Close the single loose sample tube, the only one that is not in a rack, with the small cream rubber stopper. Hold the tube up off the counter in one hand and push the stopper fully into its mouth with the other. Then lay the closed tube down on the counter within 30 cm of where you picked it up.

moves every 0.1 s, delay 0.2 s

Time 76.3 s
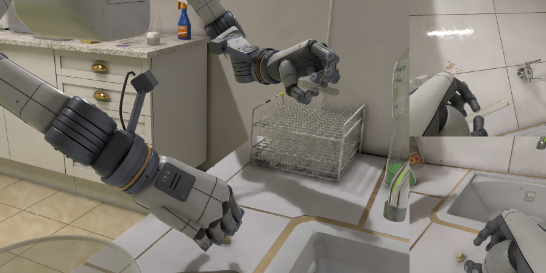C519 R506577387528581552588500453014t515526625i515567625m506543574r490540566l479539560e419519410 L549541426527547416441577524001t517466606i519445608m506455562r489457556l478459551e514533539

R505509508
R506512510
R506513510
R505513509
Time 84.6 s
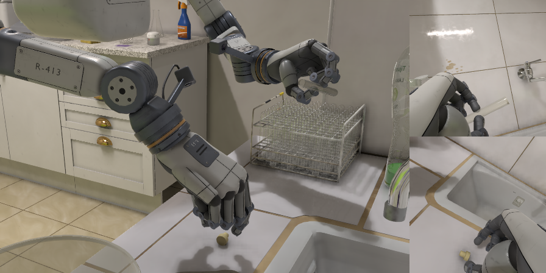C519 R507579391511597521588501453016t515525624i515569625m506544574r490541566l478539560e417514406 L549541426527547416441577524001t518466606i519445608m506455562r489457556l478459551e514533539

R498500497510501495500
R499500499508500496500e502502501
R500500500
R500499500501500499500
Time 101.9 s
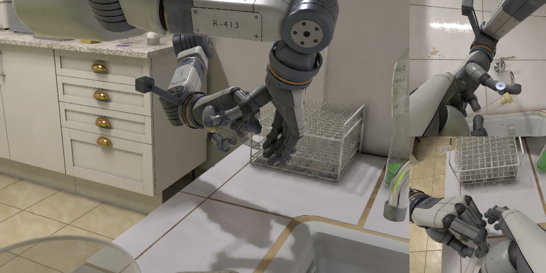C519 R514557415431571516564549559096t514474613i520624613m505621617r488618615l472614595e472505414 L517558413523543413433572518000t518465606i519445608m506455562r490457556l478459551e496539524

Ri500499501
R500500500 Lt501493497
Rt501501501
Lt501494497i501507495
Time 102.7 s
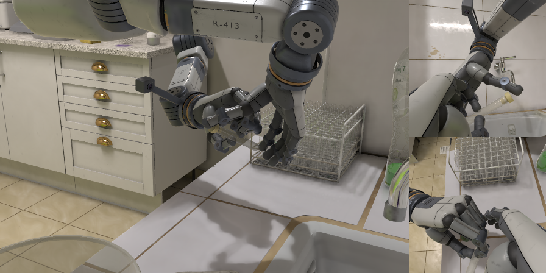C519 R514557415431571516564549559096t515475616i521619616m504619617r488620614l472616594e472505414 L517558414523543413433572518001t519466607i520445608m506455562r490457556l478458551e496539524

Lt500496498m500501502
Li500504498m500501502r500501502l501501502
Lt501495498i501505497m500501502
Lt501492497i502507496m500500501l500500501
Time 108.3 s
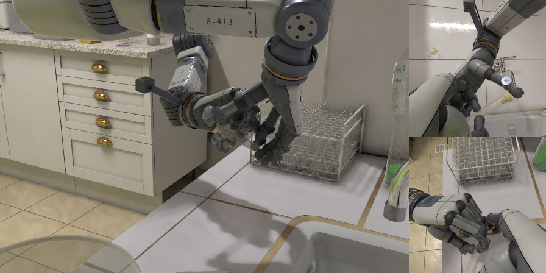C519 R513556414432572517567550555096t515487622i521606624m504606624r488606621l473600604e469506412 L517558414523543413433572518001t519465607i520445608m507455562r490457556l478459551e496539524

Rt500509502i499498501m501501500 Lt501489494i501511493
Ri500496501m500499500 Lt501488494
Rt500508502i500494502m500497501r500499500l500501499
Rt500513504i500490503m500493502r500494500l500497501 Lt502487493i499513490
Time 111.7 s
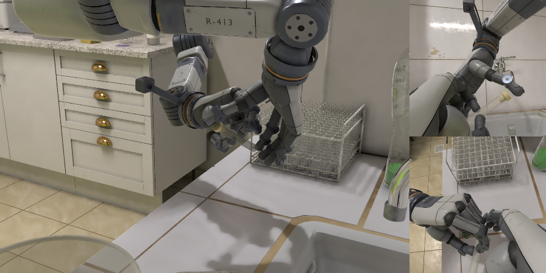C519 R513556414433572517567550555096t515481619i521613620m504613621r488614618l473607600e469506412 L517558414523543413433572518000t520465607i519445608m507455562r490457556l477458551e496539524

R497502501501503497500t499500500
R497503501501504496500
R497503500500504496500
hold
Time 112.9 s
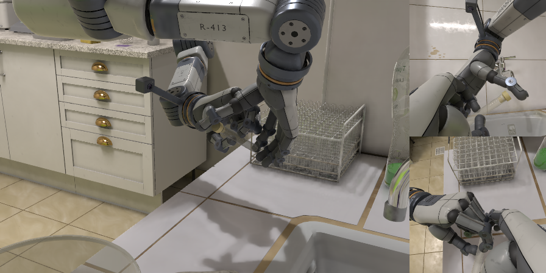C519 R512557415433572518567548557096t515480619i521614619m504614620r488615617l472611598e468507412 L517558414524543413433572518001t519465607i519445608m507455562r490456556l478458551e496539524

R500499500501497502500
R500499500
hold
hold
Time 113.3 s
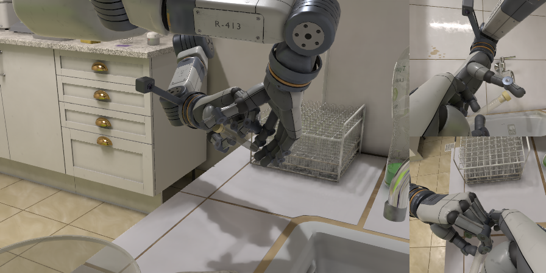C519 R512557415429569514561551561096t515480619i521614619m504614620r488615617l472611598e473505414 L517558414524543413433572518001t519465607i519445608m507455562r490456556l478458551e496539524

Lt499493496i502508495
Rt500505503i500494504m500495504r500495503l500491506
R500500499t500513506i500488506m500489505r500489505
R499500498t500513505i500486505m500488504r500489504
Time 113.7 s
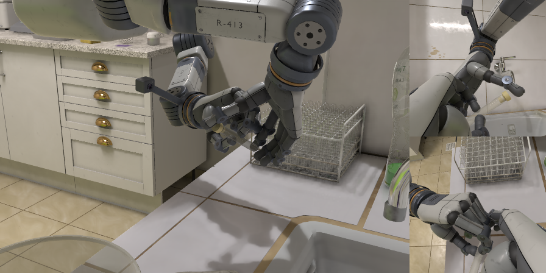C519 R512557415428568514560551561096t515480619i521614619m504614620r488615617l472611598e473505415 L517558414523543413433572518001t519465607i519445608m507455562r490456556l478458551e496539524

Rt500501501i500493503m500495502r500491502l500496502 Lt500491496i501509494m500500501
Rm500495500 Lt501489495i501511493
Rt500501500i500496501m500499500r500496500l500497501 Lt502488494i502512492
Rt500507502i500492502m500499500r500496500l500497501 Lt502486493i501513491
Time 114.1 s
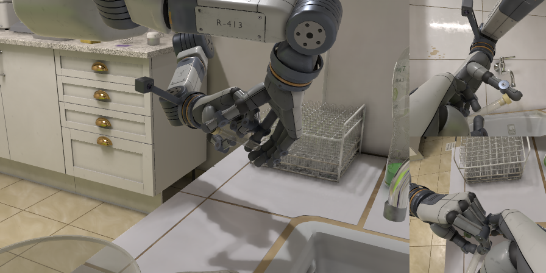C519 R512557414428568514560551561096t515487622i521604624m504604625r488603622l472601604e473505415 L517558413524543413433572518001t517466606i519445608m507455562r490457556l478458551e496539524

Rt500511503i500491502m500499500 Lt503485492i501515490
Rt500508502i500498500m500498500r500502500l500502499 Lt503484491
Rt500501501i501506499m501504500r500508500l500508496
Rt500490495i501520490m501514494r500517495l500518488
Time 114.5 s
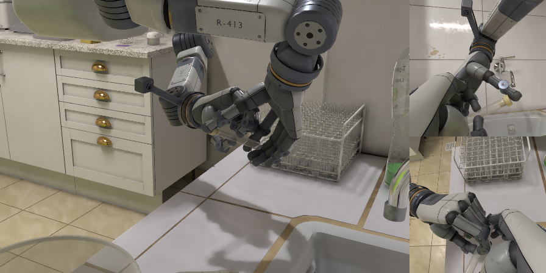C519 R512557414428568513560551561096t515488623i520601625m504602625r488598622l472597605e473505415 L517558413524543413433572518000t517465606i519445608m507455563r490457556l478458551e496539524

Rt501483490i501520489m501516492r500519492l500515490
Rt500486490i501516488m500514492l500510492
Rt498494496i500504497m500506497r500506496
Rt499500500i499497501 Lt502487493i503514490
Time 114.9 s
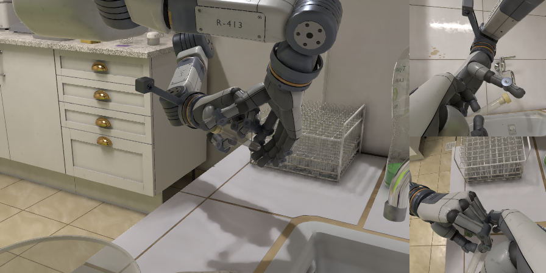C519 R512557414428568513560551561096t516479619i521617618m504614620r488614617l472613596e473505415 L517558414524543413433572518000t518465606i519445608m507455563r490456556l478458551e496539524

R500499500i499496503m500499500 Lt501491496i502510494m500500499
R499499499 Lt501493497i502508495
R498499498i500499501
R498499498
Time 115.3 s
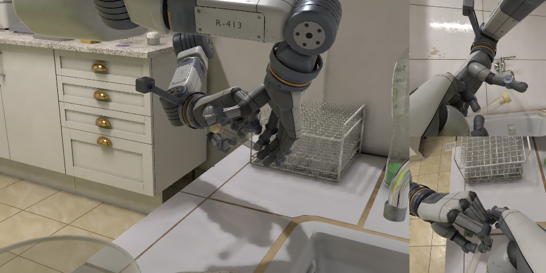C519 R512557414428568514560551561096t514474615i521620615m504620617r488620613l472614595e473505414 L517558414524543413433572518000t518465606i519445608m507455563r490456556l478458551e496539524

R499499498
R499499499
hold
hold
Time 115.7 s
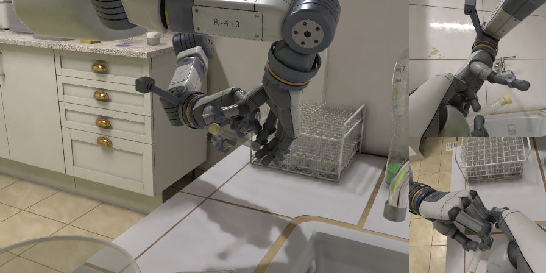C519 R511556414428568514560551561096t515474615i521619616m504619617r488620613l472614595e473505414 L517558414524543413433572518001t518465607i520445609m507455562r490456556l478458551e496539524

hold
R501500500500501499500
R501500500500503497500
R500500500500504496500
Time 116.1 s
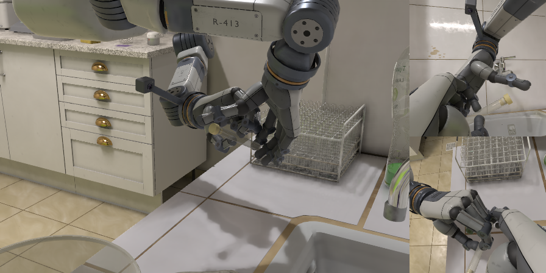C519 R511556413428568514560551561096t515474615i521619616m504619617r488620613l472614595e472505414 L517558414523543413433572518001t518465607i520445609m507455562r490456556l478458551e496539524

R500499500500504496500
R501500500500504497500
R501500500500503498500
R500500500500502499500
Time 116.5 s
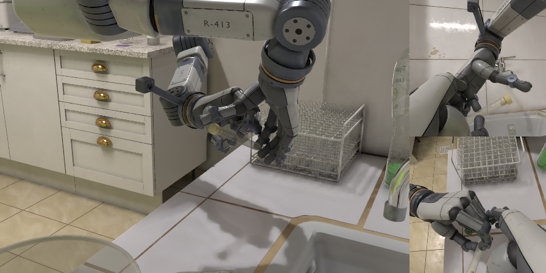C519 R511556414433572517566548558096t515474615i521619616m504619617r488620613l472614595e468507412 L517558414523543413433572518001t518465607i520445609m507455562r490456556l478458551e496539524

hold
hold
Rt500503502i500494504m500495504r500494504l499494504
Rt500512508i500488508m500489508r500488508l500489508
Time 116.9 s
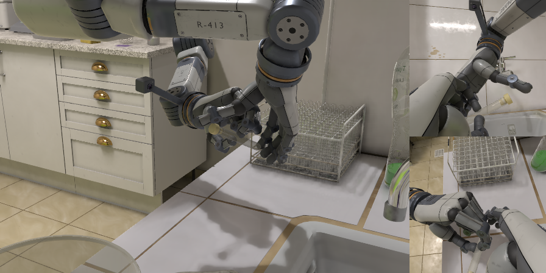C519 R512556414435573519569547556096t515474615i521619616m504619617r488620613l472614595e467507411 L517558414523543413433572518001t518465607i520445609m507455562r490456556l478458551e496539524

Ri500488507m500489507r500488507l500489507
Ri500485505m500487504r500488504
Rt500508503i500487503m500487502r500489501l500496502 Lt501492496m500500501
Rm500501500r500494500 Lt501490495i501510493
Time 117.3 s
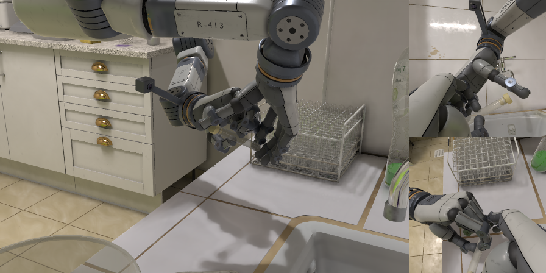C519 R512556414435573519569546556096t515483621i521610622m504610624r488610620l473602603e467507411 L517558414523543413433572518001t518465607i520445609m507455562r490457556l478458551e496539524

Ri500506499m500502500r500501500l499504498 Lt501488494i501511492
Rt500510503i500506499m500499500 Lt501487493i501513491
Ri500501500m501496501 Lt502487493
Ri500493502m501494501r500499500 Lt502486492i502514490
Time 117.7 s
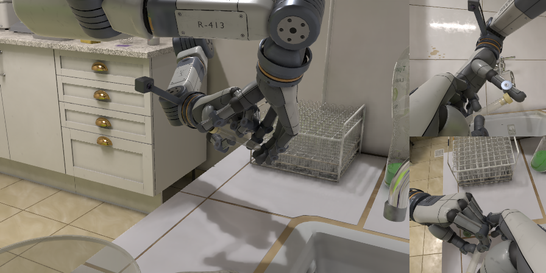C519 R512556414435573519569547556096t515487623i521603624m504608624r488601621l473597606e467507411 L517558413524543413433572518001t518465607i520445608m507455563r490457556l478458551e496539524

Rt499507502l500501499 Lt502484491i502515489
Rm501493502
hold
Lt503484491
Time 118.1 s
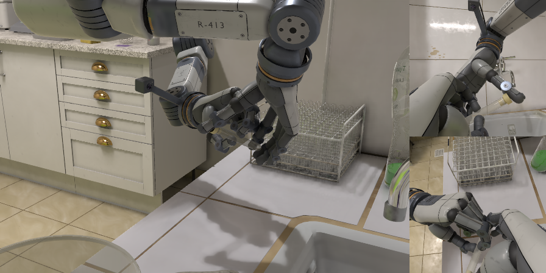C519 R512556414435573519568547556096t515490624i521605624m504609624r488602621l473599605e467507411 L517558414524543413433572518000t518465607i519445608m507455563r490457556l478458551e496539524

hold
Rm501493501
hold
Rt498506501
Rm501494501
Ri499497501m501493501
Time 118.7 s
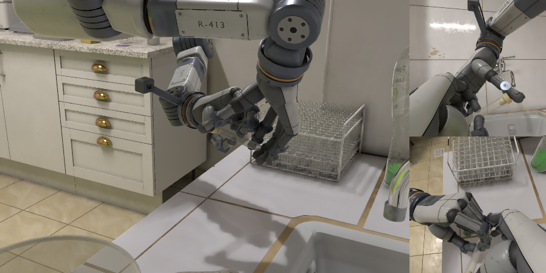C519 R512556414434573519568547556096t515490624i521604624m504608625r488602621l473597606e467507411 L517558414524543413433573518000t518465606i519445608m507455563r490457556l478458551e496539524

Rt499509502i499493502m501490501r500496500l499501500
Rt499509502l499500500
hold
Rm501492501
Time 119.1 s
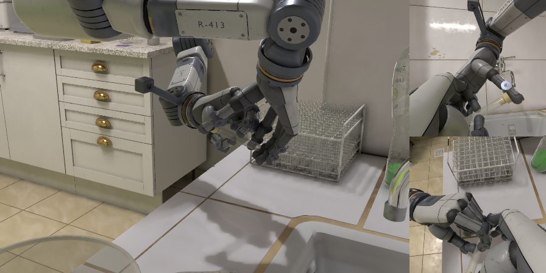C519 R512556414435573519569547556096t515491624i521603625m504607625r488599621l473598606e467507411 L517558413524543413433572518000t518465606i519445608m507455563r490457555l478458551e496539524

Rr500499500
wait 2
Rm502492501
Ri499495502
hold
Ri499495502
Rt498509502
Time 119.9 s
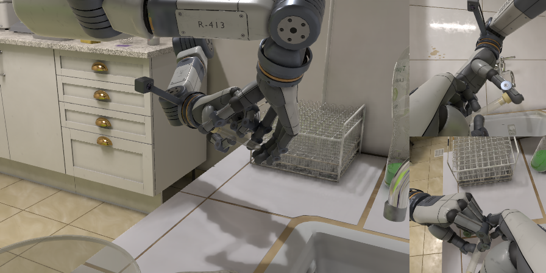C519 R512556414435573519569547556096t515491624i521603625m504607625r488597621l472597606e467507411 L517558413524543413433573518000t518465606i519445608m507455563r490457555l478458551e496539524

hold
hold
hold
hold
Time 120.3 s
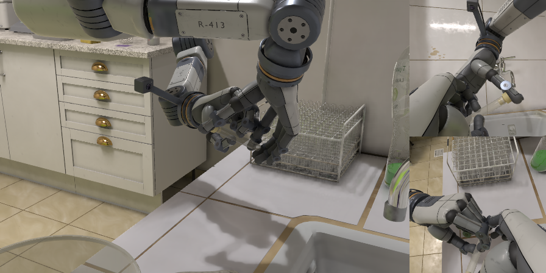C519 R512556414435573519569547556096t515490624i521603625m504606625r488597621l472597606e467507411 L517558413524543413434573518000t518465606i519445608m507455563r490457555l478458551e495539524

hold
hold
hold
hold
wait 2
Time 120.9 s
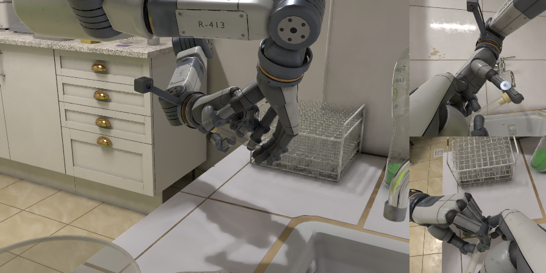C519 R512556414434573519569547555096t515490624i521603625m504606625r488597621l472597606e467507411 L517558413524543413434573518000t518465606i519445608m507455563r490457555l478458551e495539524

hold
Ri500496501
Rm502492501
hold
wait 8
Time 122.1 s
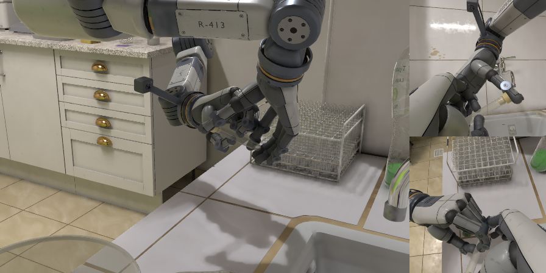C519 R512556414434573519569547555096t515490623i521602625m504606625r488597621l472597606e467507411 L517558413524543413434573518000t518465606i519445608m507455563r490457555l478458551e495539524

hold
hold
hold
Rm501492501
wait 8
Rt497510502i499498501
hold
hold
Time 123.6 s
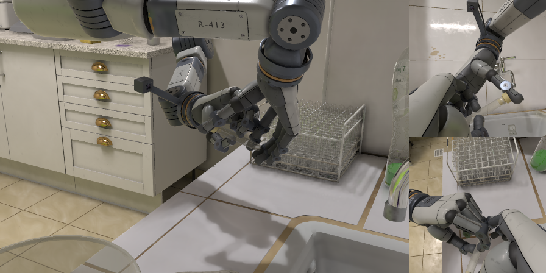C519 R512556414434573519569547555096t515490624i521602626m504606625r488597621l472597606e467507411 L517558413524543413434573518000t518465606i519445609m507455563r490457555l478458551e495539524

Rt498509502
R500500500t498515503i500494502m502488502
R501501501t498524503i499489502m502485501
Rt499527503i499487503m502484501
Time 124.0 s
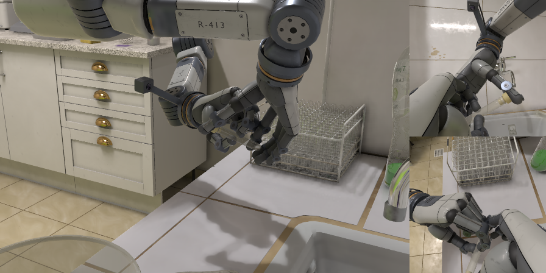C519 R512556414434573519569547555096t514491624i521602625m504606625r488597621l472597606e467507411 L517558414524543413433573518000t518465606i519445609m507455563r490457555l478458551e495539524

Rt499527503
Rt498526502i499493501m502485501
Rm502484501
hold
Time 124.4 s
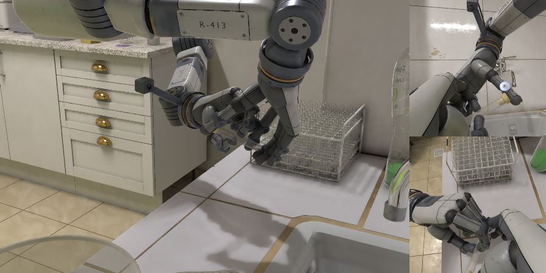C519 R512556414434573519569547555092t515493624i521597627m503605625r488597621l472597606e467507411 L517558414524543413434573518000t518465607i519445609m507455563r490457555l478458551e495539524

Rm503484501
R500500501t501527502i499493501m502491500
Rt502538501i499486502m502490501
R501501502t502541500i499485502m502489501
